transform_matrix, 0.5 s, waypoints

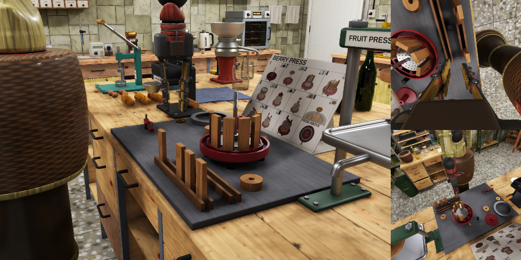R 364 -262 1013, 0 0 -100, -95 31 0, 28. Base. Camera -98 -1048 1234, 53 79 -31, 83 -56 0
matrix: -0.310 -0.951 0.004 0.364 -0.951 0.310 0.004 -0.262 -0.005 -0.002 -1.000 1.013; gripper: 0.028
base: 0.000 0.000 0.000

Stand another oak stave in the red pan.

matrix: -0.135 -0.991 0.001 0.325 -0.991 0.135 0.002 -0.256 -0.003 0.000 -1.000 0.977
